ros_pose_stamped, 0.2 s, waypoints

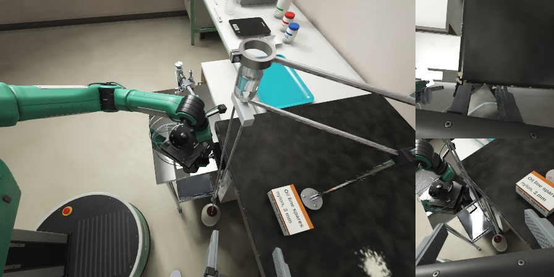R 637 -154 983, 32 73 -61, 88 -46 -9, 110. L 684 228 722, 35 -3 -94, -8 -100 0, 32. Camera 549 -134 1381, 16 48 -86, 97 -24 5
right_pose: {position: {x: 0.6367, y: -0.1544, z: 0.9833}, orientation: {x: -0.777, y: -0.446, z: -0.357, w: 0.262}}
right_gripper: {position: 0.1100}
left_pose: {position: {x: 0.6844, y: 0.2282, z: 0.7218}, orientation: {x: 0.983, y: -0.040, z: 0.178, w: 0.009}}
left_gripper: {position: 0.0320}

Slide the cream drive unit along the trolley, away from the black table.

right_pose: {position: {x: 0.6368, y: -0.1546, z: 0.9832}, orientation: {x: -0.777, y: -0.446, z: -0.358, w: 0.262}}
left_pose: {position: {x: 0.6815, y: 0.2284, z: 0.7210}, orientation: {x: 0.987, y: -0.040, z: 0.155, w: 0.009}}
